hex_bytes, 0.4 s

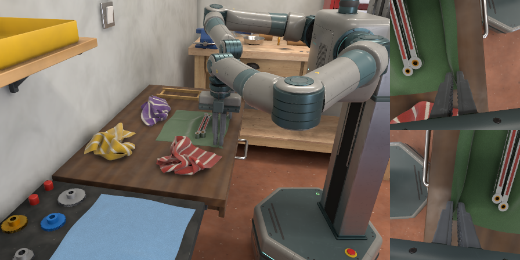R 133 509 1156, 1 100 0, -98 1 20, 9. L 82 509 941, 0 100 0, 98 0 -21, 8. Base. Camera 1333, 0 45 89, 100 -1 0

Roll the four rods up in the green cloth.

7FB82A7F27EE8127FCF3E8027DB8007FA8057FFF1A800800800
